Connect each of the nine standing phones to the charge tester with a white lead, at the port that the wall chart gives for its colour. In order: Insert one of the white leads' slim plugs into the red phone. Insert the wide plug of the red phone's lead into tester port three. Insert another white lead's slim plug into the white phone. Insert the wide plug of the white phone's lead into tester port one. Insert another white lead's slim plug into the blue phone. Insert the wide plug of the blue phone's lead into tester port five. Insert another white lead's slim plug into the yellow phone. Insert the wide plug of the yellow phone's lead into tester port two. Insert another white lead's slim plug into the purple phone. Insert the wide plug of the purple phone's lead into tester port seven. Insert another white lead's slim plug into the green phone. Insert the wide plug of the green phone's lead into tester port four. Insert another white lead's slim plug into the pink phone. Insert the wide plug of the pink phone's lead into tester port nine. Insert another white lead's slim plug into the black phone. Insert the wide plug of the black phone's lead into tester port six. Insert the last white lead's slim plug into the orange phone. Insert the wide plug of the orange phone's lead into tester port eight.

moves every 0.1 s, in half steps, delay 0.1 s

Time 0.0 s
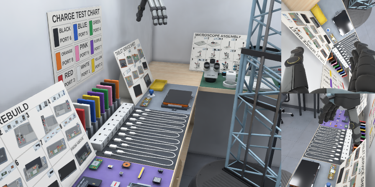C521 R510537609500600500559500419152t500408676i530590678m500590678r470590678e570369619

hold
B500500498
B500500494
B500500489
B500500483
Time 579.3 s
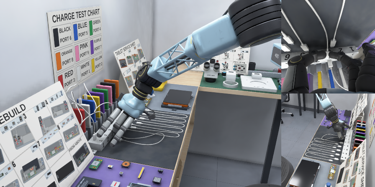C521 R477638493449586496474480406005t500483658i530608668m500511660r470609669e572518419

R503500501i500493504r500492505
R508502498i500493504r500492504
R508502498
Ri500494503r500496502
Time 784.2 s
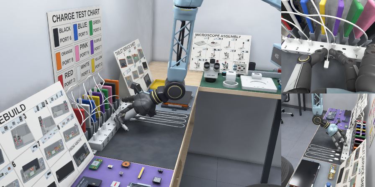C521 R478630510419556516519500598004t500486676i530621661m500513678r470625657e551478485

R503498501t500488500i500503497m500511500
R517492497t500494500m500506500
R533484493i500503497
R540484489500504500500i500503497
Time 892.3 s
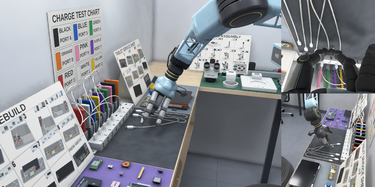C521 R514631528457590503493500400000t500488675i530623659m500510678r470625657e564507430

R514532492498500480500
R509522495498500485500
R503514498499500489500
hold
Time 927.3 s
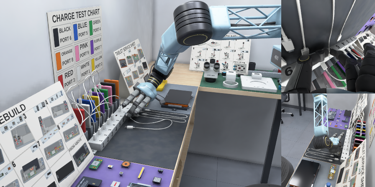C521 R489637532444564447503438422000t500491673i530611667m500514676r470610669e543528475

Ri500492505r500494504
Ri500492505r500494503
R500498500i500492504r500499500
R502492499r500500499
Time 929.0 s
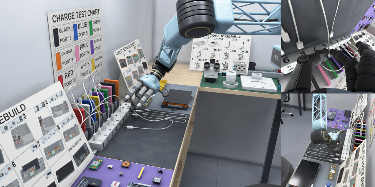C521 R492627531444564447503438422000t500490673i530594676m500513676r470595676e544521471

R511454499481528470500
R508456498480528468500
R503456501478528469500
R501458502478526473500e507454508
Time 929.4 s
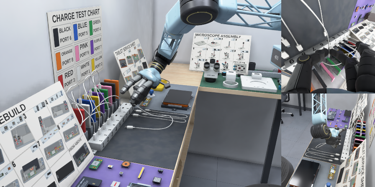C521 R494619531448568449475430433000t500490673i530594676m500513676r470595676e546509470

R501474502486516483500
hold
hold
hold
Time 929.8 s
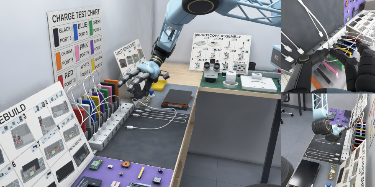C521 R495613531451570448457428445000t500490673i530594676m500513676r470595676e547502471

hold
hold
hold
hold
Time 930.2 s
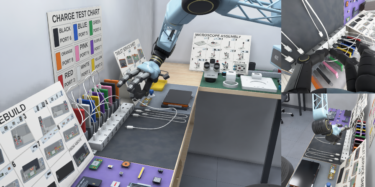C521 R495613531451570448457428445000t500490673i530594676m500513676r470595676e547502472

hold
hold
hold
Rm500465480
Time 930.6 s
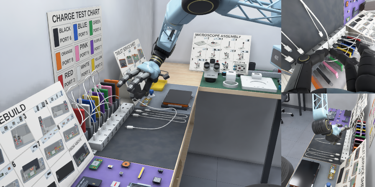C521 R494613531451570448458428445000t500490673i530594676m500513676r470595676e547502472

hold
hold
hold
R498482501488512491500
R494464501477524479500
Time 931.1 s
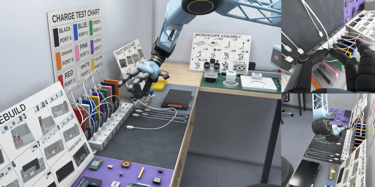C521 R494613531451570448458428445000t500490673i530594676m500513676r470595676e547502472

R494458506473530476500
R491464505471530477500
R490470506470530480500e502472531
R489472509470530483500e502474531
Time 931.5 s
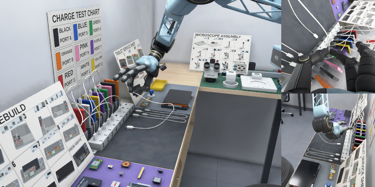C521 R493606531451567445437428469000t500490673i530594676m500513676r470595676e548493477

R490476506469530485500e503474533
R490478506469532485500e504474532
R491480508470532487500e504474532
R490482506469534490500e505474529
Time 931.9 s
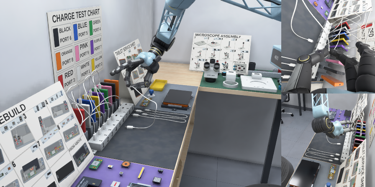C521 R491600533445560442425434502000t500490673i530594676m500513676r470595676e548488484

R490486506468534493500e504478528
R490488506469534494500e505480525
R490488506470536496500
R490490503470536496500
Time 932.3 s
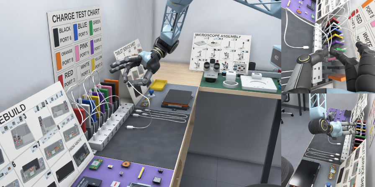C521 R488597534434551444426443535000t500490673i530594676m500513676r470595676e549483490

R490492503471536498500
R490494503472536500500
R490494503471538502500e507484508
R490494503472538504500e505486504
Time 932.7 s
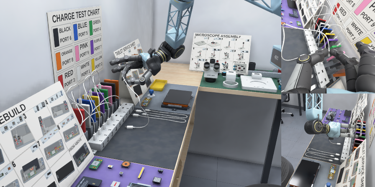C521 R485595535421541454439456565000t500490673i530594676m500513676r470595676e551478494

R492498502473538506500e505488504
R491498500474538508500
R491498500475538509500
R488496500476538511500
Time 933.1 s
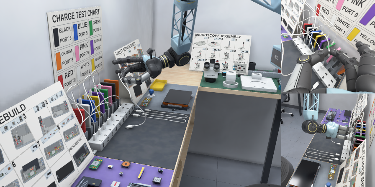C521 R483594536409530471462470587000t500490673i530594676m500513676r470595676e552475495

R490500499479540512500e501500493
R490502499480540514500t500517493m500465479e498504485
R489502497481540515500
R490502499482540517500
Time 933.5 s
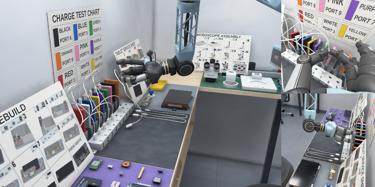C521 R480593537402519494491484598000t500490673i530594676m500513676r470595676e553474495

R490502499483542519500
R489502497486542520500
R487504498486542520500e492522477
R481504499488538519500
